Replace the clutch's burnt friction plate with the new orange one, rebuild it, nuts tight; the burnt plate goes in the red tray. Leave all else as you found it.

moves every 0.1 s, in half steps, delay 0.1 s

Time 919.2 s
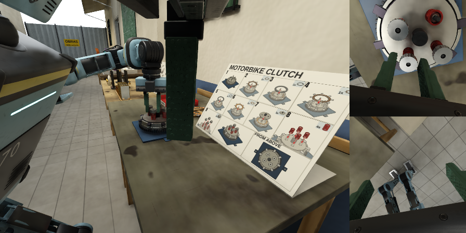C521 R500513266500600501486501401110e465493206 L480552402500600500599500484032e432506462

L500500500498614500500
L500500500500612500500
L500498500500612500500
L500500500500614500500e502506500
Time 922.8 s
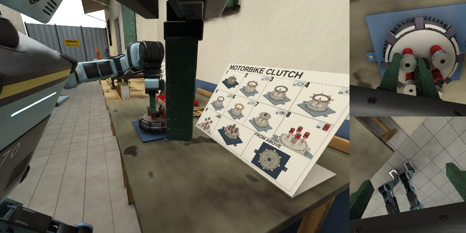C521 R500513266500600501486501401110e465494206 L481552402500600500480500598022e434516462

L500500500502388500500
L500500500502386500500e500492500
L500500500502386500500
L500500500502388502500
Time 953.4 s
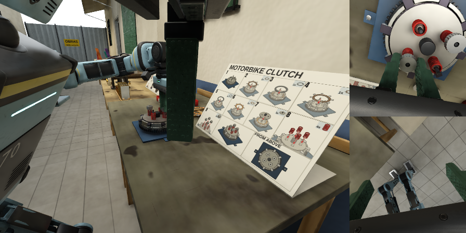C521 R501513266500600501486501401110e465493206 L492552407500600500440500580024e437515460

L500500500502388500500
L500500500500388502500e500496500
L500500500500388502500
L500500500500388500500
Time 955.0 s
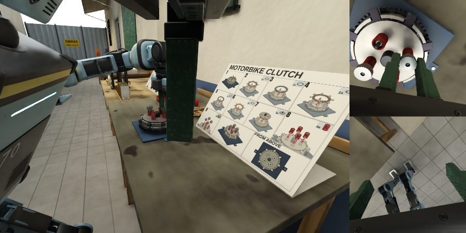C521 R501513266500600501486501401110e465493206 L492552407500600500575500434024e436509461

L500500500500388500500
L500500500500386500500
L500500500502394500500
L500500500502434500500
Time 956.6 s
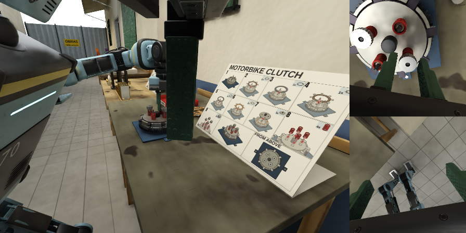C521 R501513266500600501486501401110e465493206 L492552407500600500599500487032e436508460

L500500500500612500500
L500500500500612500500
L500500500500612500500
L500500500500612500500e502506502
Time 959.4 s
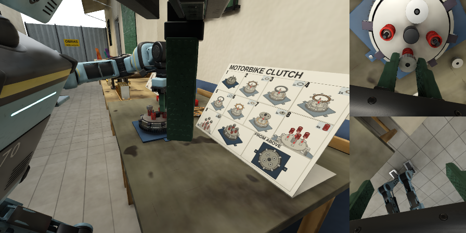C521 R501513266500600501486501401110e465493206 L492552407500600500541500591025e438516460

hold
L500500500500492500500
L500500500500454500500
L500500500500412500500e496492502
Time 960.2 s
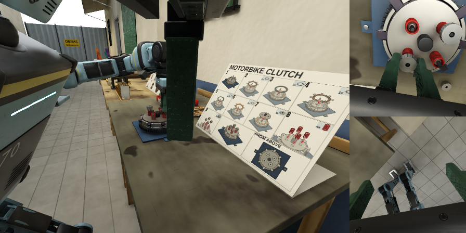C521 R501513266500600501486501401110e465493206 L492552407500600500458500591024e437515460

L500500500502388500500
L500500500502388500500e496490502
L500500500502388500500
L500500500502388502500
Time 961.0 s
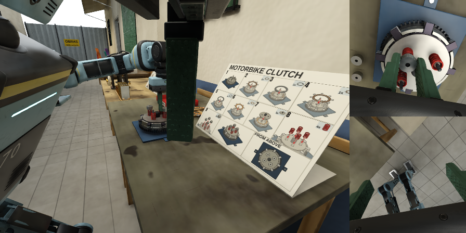C521 R501513266500600501486501401110e465493206 L492552407500600500414500449024e437512460

L500500500500386500500
L500500500500388500500
L500500500502388500500
L500500500502386502500e498492502
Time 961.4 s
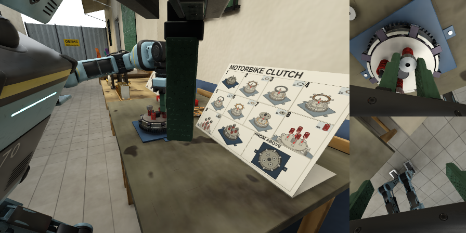C521 R501513266500600501486501401110e465493206 L492552407500600500480500402024e436511460

L500500500500386500500
L500500500500388500500
L500500500502388500500e498488498
L500500500502386500500
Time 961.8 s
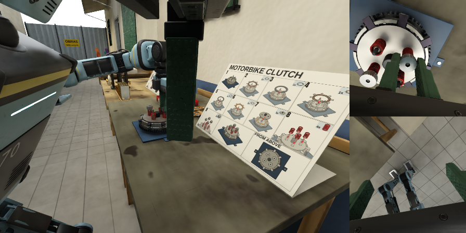C521 R501513266500600501486501401110e465493206 L492552407500600500560500420024e436510460

L500500500500388500500
L500500500500388500500e498494500
L500500500500388502500
L500500500500396502500
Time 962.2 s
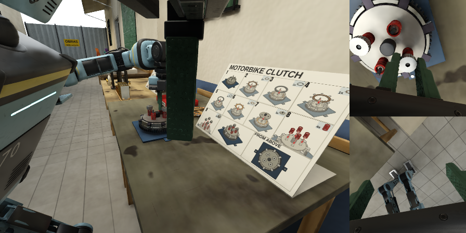C521 R501513266501600501486501401110e465493206 L492552407500600500600500491024e436508461

L500500500500434500500e500492498
L500500500500474500500
hold
hold
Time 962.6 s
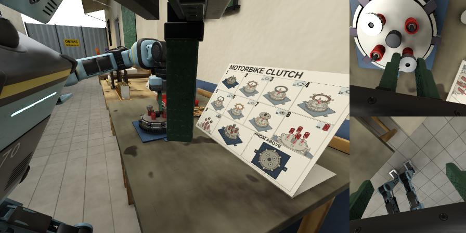C521 R501513266500600501486501401110e465493206 L492552407500600500595500531024e435507461

L500500500500502502510
L500500500500502502508
L500500500500500500500
hold
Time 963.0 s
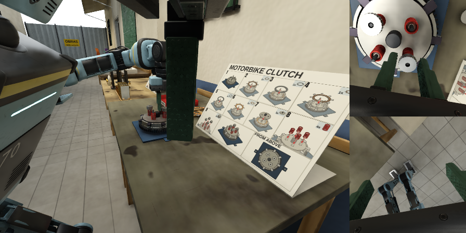C521 R501513266500600501486501401110e465493206 L492552407500600500595500530032e436507460

L500500500500508500500
L500500500500546500500
L500500500500588500500
L500500500500608500500e504504498
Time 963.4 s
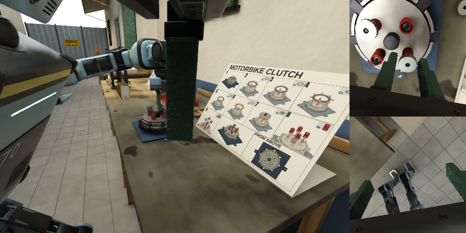C521 R501513266500600501486501401110e465493206 L492552407500600500600500508032e436507460

L500500500500612500500
L500500500500612500500
L500502500498612500500e500504500
L500500500498614500500
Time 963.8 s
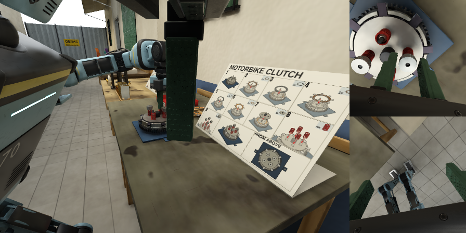C521 R501513266500600501486501401110e465493206 L492552407500600500573500432032e436509460

L500498500500614500500
L500500500500614500500
L500500500500612500500e502506500
L500502500500612500500
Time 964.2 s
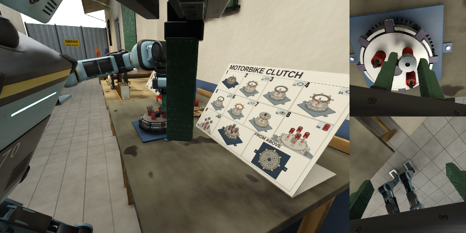C521 R501513266500600501486501401110e465493206 L492552407500600500498500400032e436510460

L500500500500612500500
L500500500500612500500e500500500
L500500500500612500500
L500500500500614500500
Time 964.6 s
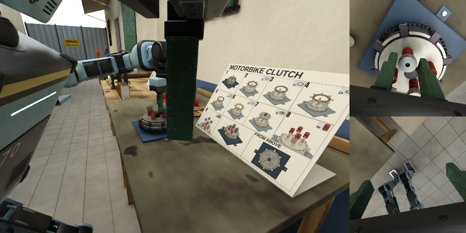C521 R501513266501600501486501401110e465493206 L492551407500600500424500434032e437512460

L500502500500614502500
L500500500498612500500e500502500
Re504506502 L500500500498612500500
L500498500500614500500
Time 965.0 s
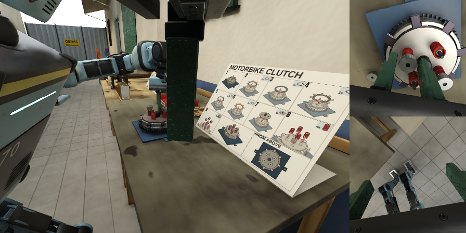C521 R501513266500600501486501401110e465493206 L492552407500600500401500513032e437513460

L500500500500612500500
L500500500500612500500e498504502
L500500500500612500500
L500500500500612500500
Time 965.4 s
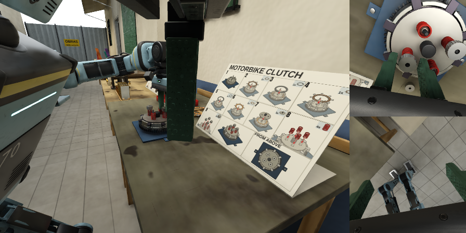C521 R501513266500600501486501401110e465494206 L492552408500600500443500582032e437514460

L500500500498614500500e500502500
L500500500498614500500
L500500500500604500500
L500502500500564500500
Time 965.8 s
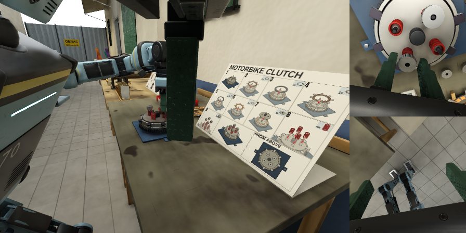C521 R501513266500600501486501401110e465494206 L492551407500600500523500597032e437515460

L500500500500524500500
hold
L500500500500500500478
hold
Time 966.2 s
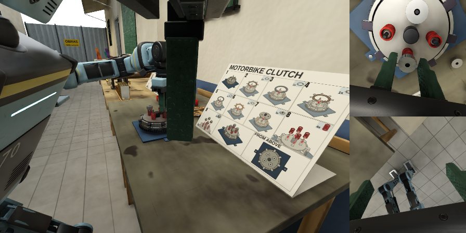C521 R501513266500600501486501401110e465494206 L492552408500600500541500591029e438516460

hold
hold
L500500500500492500500
L500500500500454500500
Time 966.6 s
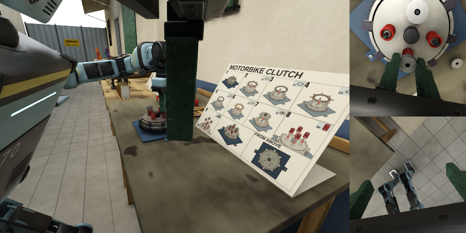C521 R501513266500600501486501401110e465494206 L492552407500600500540500591024e438516460

L500500500500412500500e496492502
L500500500500392500500
L500500500502388500500
L500500500502386500500e500496500
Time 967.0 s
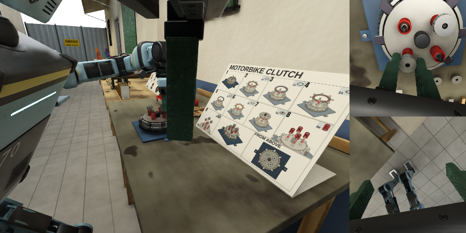C521 R501513266500600501486501401110e465494206 L492552407500600500478500598024e437515460

L500500500502386500500
L500500500502388500500e496490502
L500500500502388500500
L500500502502388500500
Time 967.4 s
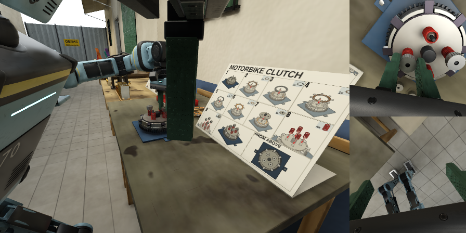C521 R501513266501600501486501401110e465494206 L492552407500600500413500548024e437514460

L500500502500388502500e502494498
L500500502500388502500
L500500500502386500500
L500500500502388502500e500492500
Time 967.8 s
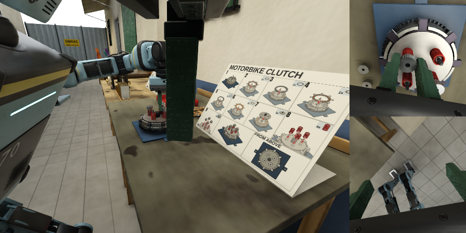C521 R501513266500600501486501401110e465494206 L492552407500600500405500468024e437513460

L500500500500388502500
L500500500500388500500
L500500500500386500500e496490502
L498500500500386500500
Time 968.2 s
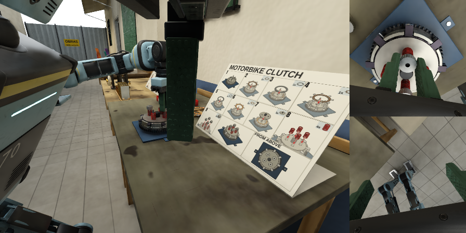C521 R501513266500600501486501401110e465494206 L492551407500600500460500408024e437512460

L498500500502388500500
L498500500502388500500
Re500500500 L500500500502388500500e498490500
L500500500500388500500
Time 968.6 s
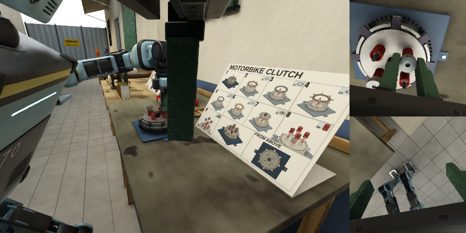C521 R501513266500600501486501401110e465494206 L492551407500600500542500409024e436510460

L500500500500386500500
L500500500500386502500e500490498
L500500500502388502500
L500500500502388500500
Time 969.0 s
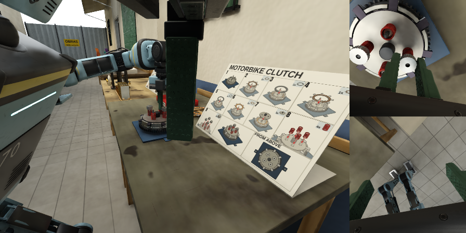C521 R501513266500600501486501401110e465494206 L492551407500600500596500471024e436508460

L500500500502396500500e500490498
L500500500500432500500
hold
hold
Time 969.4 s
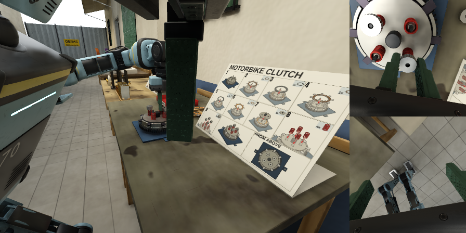C521 R501513266500600501486501401110e465494206 L492551407500600500595500530024e436506460

hold
L500500500500500500510
L500500500500500500508
hold
hold
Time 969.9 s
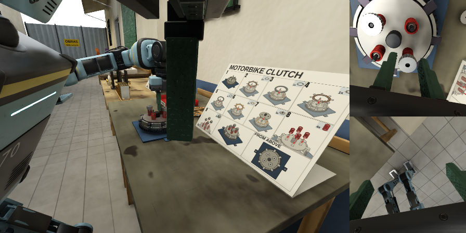C521 R501513266500600501486501401110e465494206 L492551408500600500595500531033e436506460

L500500500500526500500
L500500500500570500500
L500500500500600500500
L500500500500610500500e500502500
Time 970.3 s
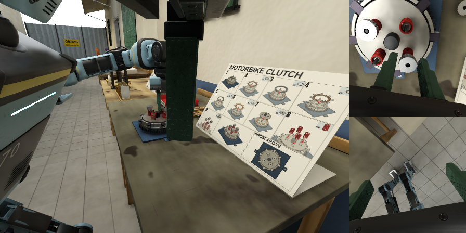C521 R501513266500600501486501401110e465494206 L492551408500600500600500507032e436507460

L500500500498612500500
L500500500498614500500
L500500500500612500500
L500500500500612500500e504504498
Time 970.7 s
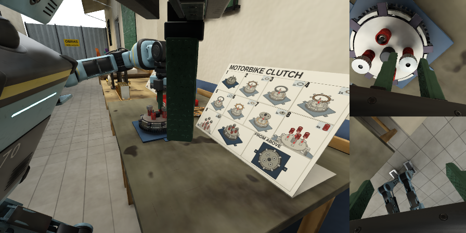C521 R501513266500600501486501401110e466494206 L492551407500600500573500431032e436509461

L500500500500612500500
L500500500500614500500
L500502500500614500500e502504500
L500500500500612500500
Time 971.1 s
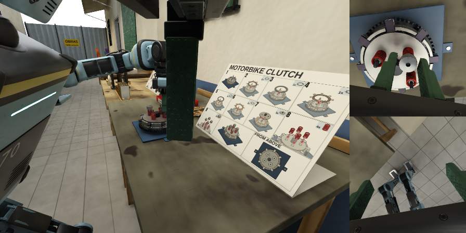C521 R501513266500600501486501401110e465494206 L491551407500600500498500400032e436511460

L500498500500612500500
L500500500500612500500e504506498
L500500500500612500500
L500500500498612500500
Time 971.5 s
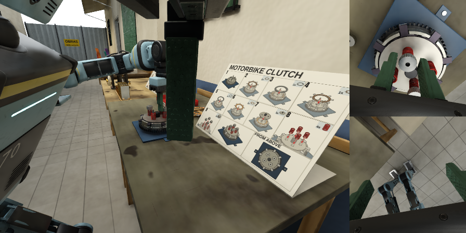C521 R501513266500600501486501401110e465494206 L492551408500600500424500435032e437512460

L500500500500614500500e500502500
L500500500500614500500
L500500498500612500500
L500502500500612502500
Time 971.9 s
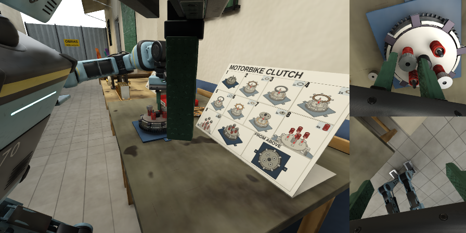C521 R501513266501600501486501401110e465493206 L492551407500600500401500513032e437513460

L500500500500612500500e500500500
L500500500498612500500
L500500500498614500500
L500500500500612500500
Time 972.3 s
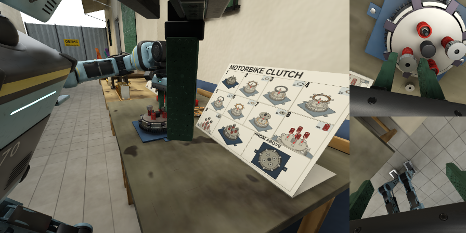C521 R501513266500600501486501401110e465493206 L492551407500600500443500582032e437514460

L502500500500612500500e504502498
L500500500500612500500
L500500500498588500500
L500500500500542500500
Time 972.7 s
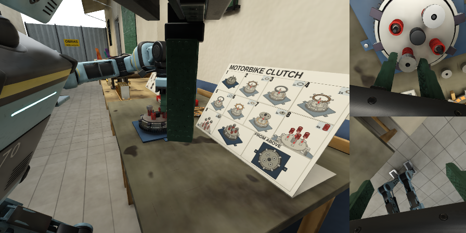C521 R501513266500600501486501401110e465494206 L492551407500600500523500597032e438515460

L500500500500510500500
hold
L500500500500500500478
hold
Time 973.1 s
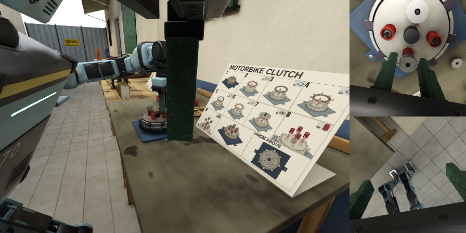C521 R501513266500600501486501401110e465494206 L492551407500600500541500591032e438516460

hold
hold
L500500500500474500500
L500500500500430500500e496492502
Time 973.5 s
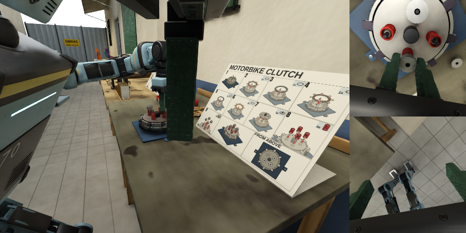C521 R501513266500600501486501401110e465494206 L492551407500600500539500592024e438516460

L500500500500400500500
L500500500500388500500
L500500500502386500500e500496500
L500500500502388500500
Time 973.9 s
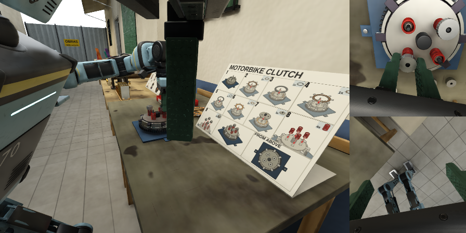C521 R501513266500600501486501401110e465494206 L492551407500600500467500594024e438515460

L500500500502388500500e496490502
L500500500502388500500
L500500500502388500500
L500500500502388500500
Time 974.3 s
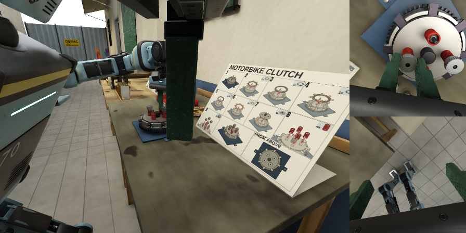C521 R501513266500600501486501401110e465494206 L492551407500600500408500539024e437513460

L500500500502386500500e502490498
L500500500500386502500
L500500500500388500500
L500500500500388500500e498490500
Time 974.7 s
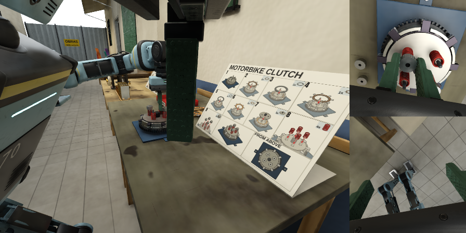C521 R501513266500600501486501401110e466494206 L492551407500600500409500458024e437512460

L500500500500386500500
L500500500500386500500
L500500500500388502500
L500500500500388500500e500490500
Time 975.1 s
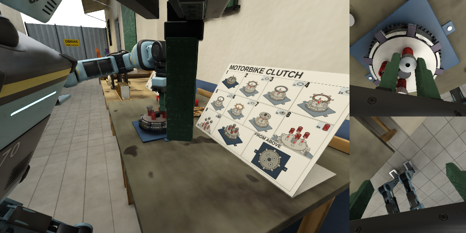C521 R501513266500600501486501401110e465494206 L492551407500600500471500404024e437511460

L500500500502388500500
L500500500502388500500
L500500500500386500500e498490498
L500500500500386500500
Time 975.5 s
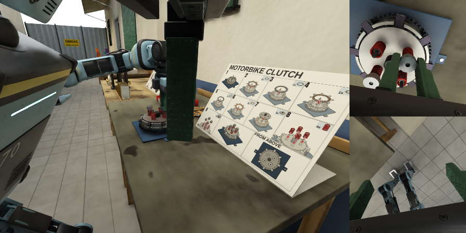C521 R501513266500600501486501401110e465494206 L492551407500600500551500414024e436510460

L500500500502388500500
L500500500502388500500e498492500
L500500500500388500500
L500500500500386502500
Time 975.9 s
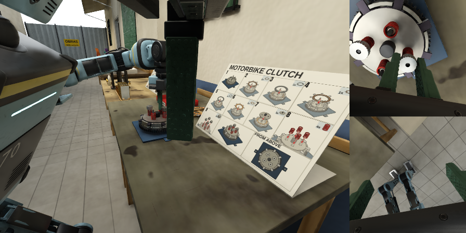C521 R501513266501600501486501401110e465494206 L492551407500600500598500480024e436508460

L500500500500412502500e500490498
L500500500500456500500
hold
hold
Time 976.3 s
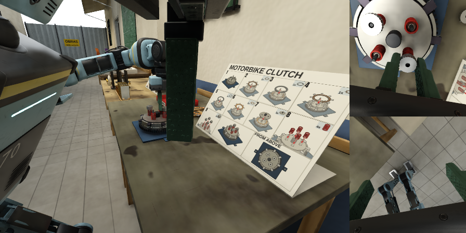C521 R501513266500600501486501401110e466494206 L492551407500600500595500531024e435506460

hold
L500500500500500500510
L500500500500500500508
hold
hold
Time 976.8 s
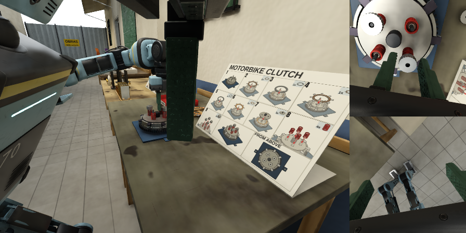C521 R501513266500600501486501401110e466494206 L492551407500600500595500531032e435506460

L500500500500526500500
L500500500500570500500
L500500500500602500500
L500500500500610500500e502506500
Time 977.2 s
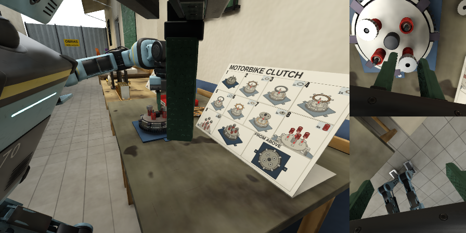C521 R501513266500600501486501401110e466494206 L492551407500600500600500507032e436507460

L500500500500612500500
L500500500500612500500
L500502500500612500500e500504500
L500500500500614500500
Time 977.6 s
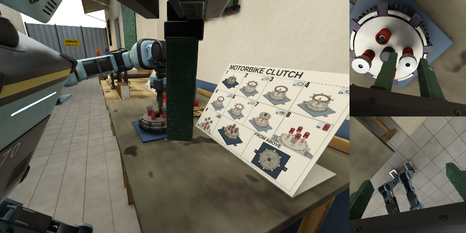C521 R501513266500600501486501401110e465494206 L492551407500600500573500432032e436509460

L500498500500612500500
L500500500500614502500
L500500500500612502500e502504500
L500500500498612500500
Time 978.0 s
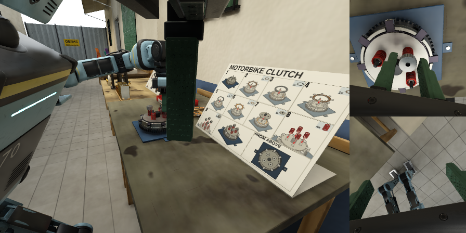C521 R501513266500600501486501401110e465494206 L492551407500600500498500400032e437511460

L500500500498612500500
L500502500500612500500e504504498
L500500500500612500500
L500498500500612500500
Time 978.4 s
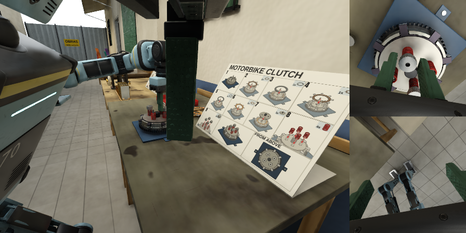C521 R501513266500600501486501401110e465494206 L492551407500600500424500435032e437512460

L500500500500612500500e504504498
L500500500500614500500
L500500500498612500500
L500500500498612500500e500504500
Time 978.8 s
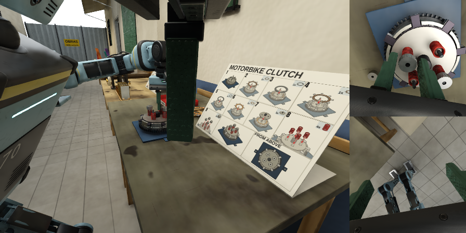C521 R501513266500600501486501401110e466494206 L492551407500600500401500513032e437513460

L500500500500612500500
L500500500500612500500
L500502500500588500500e500500500
L500500500500544500500
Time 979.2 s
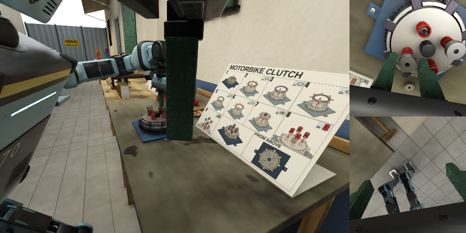C521 R501513266500600501486501401110e465494206 L492551407500600500443500582032e438515460

L500500500
hold
L500500500500500500478
hold
